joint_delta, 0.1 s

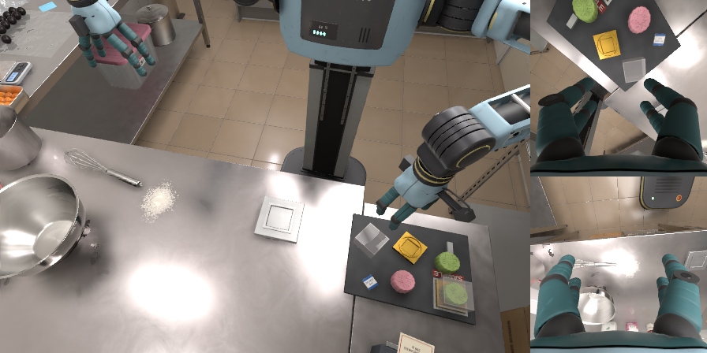R joints 18 116 -5 105 118 -97 -78, 360 -447 1168, 0 0 -100, 0 100 0, 112, tips 19 -66 131, 19 66 131, -19 66 131, -19 -66 131. L joints 103 53 -103 107 -83 85 11, 461 212 1012, 0 -1 -100, 75 -66 0, 66, tips 19 41 131, 19 -41 131, -19 -41 131, -19 41 131. Torso joints 729. Base. Camera 788 69 1574, -48 -22 -85, -32 95 -7

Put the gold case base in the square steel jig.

R499500501500500500500500 L451541467476447446534501t500500500i500499500m500499500r500501500 B500500500
